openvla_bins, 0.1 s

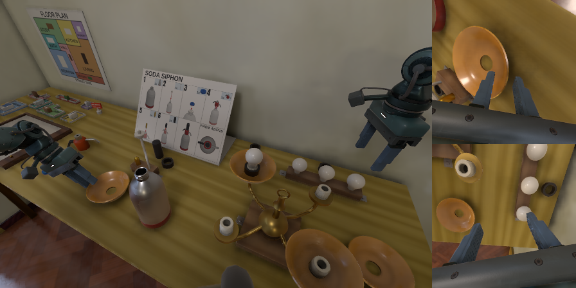R 370 24 465, 0 77 64, 11 -64 76, 70. L -410 122 621, 50 70 50, -86 33 39, 30. Base. Camera 528, 0 -77 -63

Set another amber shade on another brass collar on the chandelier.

128 128 128 128 128 128 162 129 129 129 128 128 128 56 128 128 128
